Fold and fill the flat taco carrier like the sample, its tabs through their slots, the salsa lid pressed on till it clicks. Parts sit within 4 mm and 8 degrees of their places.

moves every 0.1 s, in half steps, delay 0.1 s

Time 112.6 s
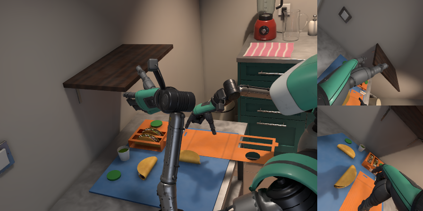C527 R527676528489599505408488536072t515488623i515605624m506544574r490540566l479539560e635657533 L489595471515506599591461489056t580433596i525363604m504361615r484369610l467389597e494661389

Li501496495m501491491r499491491l496494493
Lm500495495r499495494l498497496
Lt495497499m500498498
hold
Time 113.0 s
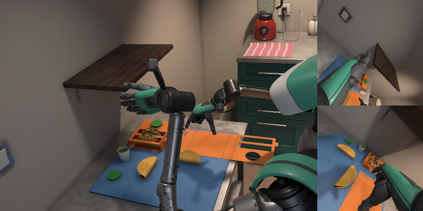C527 R527676528489599505408488536072t515488623i515605624m506544574r490540566l479539560e635657533 L489595471515506599591461489031t557397575i527357597m504346602r482356598l461381590e494661389

hold
Ll499497496
Lt500500499
hold
hold
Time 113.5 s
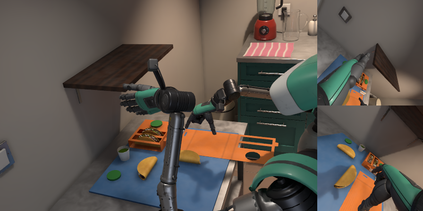C527 R527676528489599505408488536072t515488623i515605624m506544574r490540566l479539560e635657533 L489595471515506599591461489030t555396575i527357597m504346602r482355597l461380589e494661389

hold
hold
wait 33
Ll500501500
R496504500t500504501i500490502 L503508499500504504500
